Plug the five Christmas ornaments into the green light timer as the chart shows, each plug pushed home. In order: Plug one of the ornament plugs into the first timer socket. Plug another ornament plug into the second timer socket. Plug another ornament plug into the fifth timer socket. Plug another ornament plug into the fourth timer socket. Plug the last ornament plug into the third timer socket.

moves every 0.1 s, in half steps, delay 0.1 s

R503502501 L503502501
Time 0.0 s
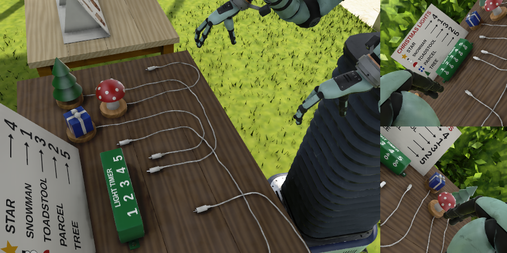C547 R524627448500600500401500484081t513490603i518589604m503590605e598624488 L573617369500600500599500516080t513510603i518411604m503410605e633635381

B501499503
B503498510
B505496519
B508494528
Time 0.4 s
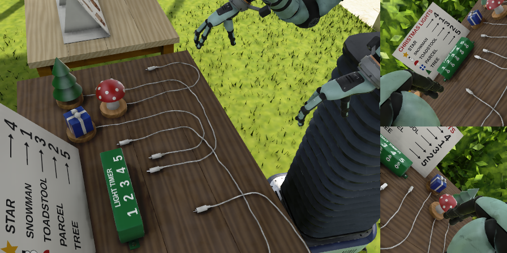C547 R523627445500600500402500481081t513490603i518589604m503590605e595624487 L574617367500600500598500519080t513510603i518411604m503410605e634635381

B511493537
R498502501 B513491545
B515489553
B518488560
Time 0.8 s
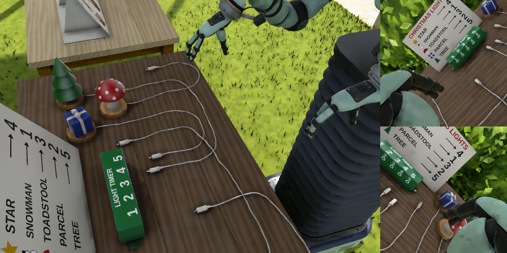C547 R516627428500600500405500468081t513490603i518589604m503590605e582624480 L577617358500600500595500532080t513510603i518411604m503410605e635635380

B520487566
B521486570
B522486574
B522486577
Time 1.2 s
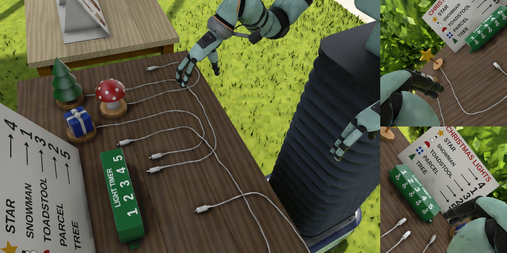C547 R511627402500600500415500448081t513490603i518589604m503590605e564624466 L586617346500600500586500552080t513510603i518411604m503410605e637635380

B523485578
B523485578
B523485578
B522485575
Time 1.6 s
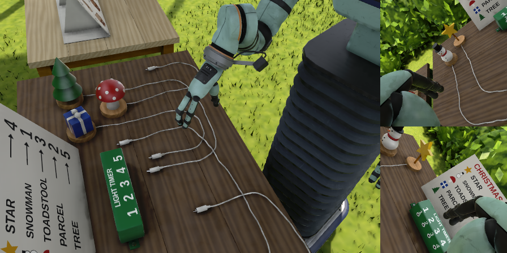C547 R512627370500600500430500429081t513490603i518589604m503590605e548624446 L598617335500600500571500571080t513510603i518411604m503410605e640635380

B521486572
B520487567
B518488562
B516489556
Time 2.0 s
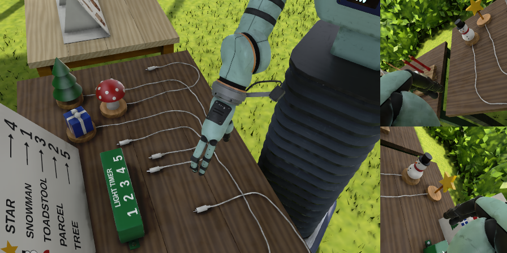C547 R519627345500600500446500416081t513490603i518589604m503590605e539624426 L611617328500600500554500584080t513510603i518411604m503410605e642635381

B514490548
B512492540
B509494532
L503502501 B506495523
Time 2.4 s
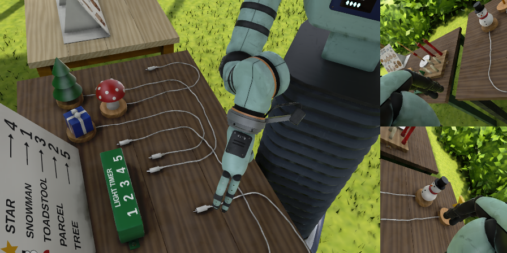C547 R526627330500600500458500409081t513490603i518589604m503590605e535624413 L619617325500600500543500590080t513510603i518411604m503410605e644635382

B504497513
hold
hold
B500500500
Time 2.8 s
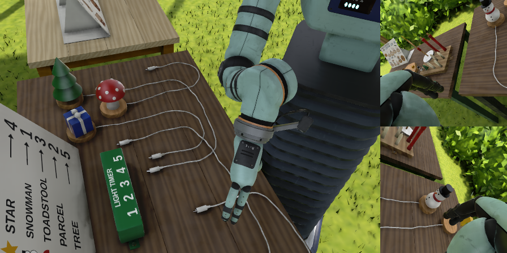C547 R528627327500600500460500408081t513490603i518589604m503590605e535624410 L621617325500600500540500591080t513510603i518411604m503410605e644635382

hold
Ri501500500
Rm501500500
Ri502500500m502500500
